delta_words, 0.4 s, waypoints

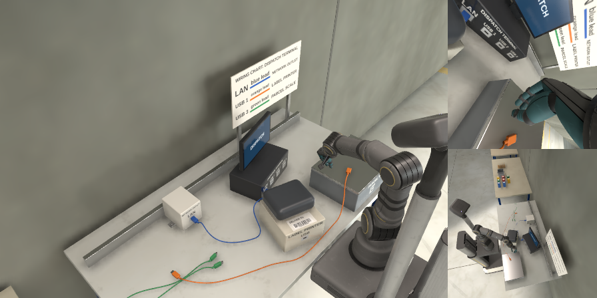R 367 1052 1146, 41 91 5, -39 13 91, 8, tips 13 29 104, 18 49 105, 3 50 105. Base. Camera 1219, -3 64 77, 100 4 0

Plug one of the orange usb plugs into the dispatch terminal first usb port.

R left 16 down 16 near 17 tipnear 10 ccw 30 tipright 12 open 1t500500500i500500500m500500499
